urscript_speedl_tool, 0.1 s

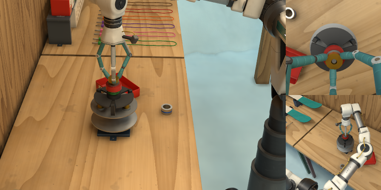R -86 866 1431, 0 100 0, -84 0 -54, 29, tips 0 -20 197, 20 10 198, -18 9 198. Camera 1082, 1 55 84, 100 -2 0

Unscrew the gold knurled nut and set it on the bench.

speedl(in_tool([0.000, 0.000, 0.000, 0.00, 0.00, 0.00]), a=5)
rq_move(198)
set_thumb([0.000, 0.000, 0.000])
set_index([0.000, 0.000, 0.000])
set_middle([0.000, 0.000, 0.000])
